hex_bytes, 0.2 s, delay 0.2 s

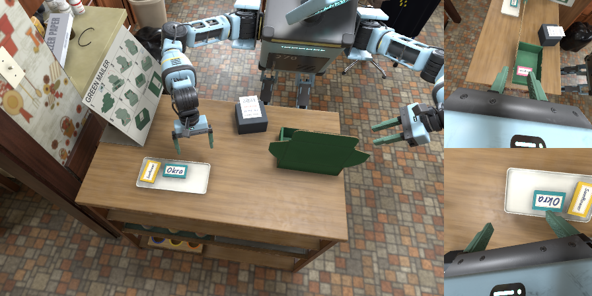R -114 905 548, 6 95 -30, -98 0 -21, 110. L 454 730 480, -70 70 12, 18 1 98, 40. Base. Camera 1879, -1 86 52, 100 2 0

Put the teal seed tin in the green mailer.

82593299A7B0813906000800800800800800800A31800800800
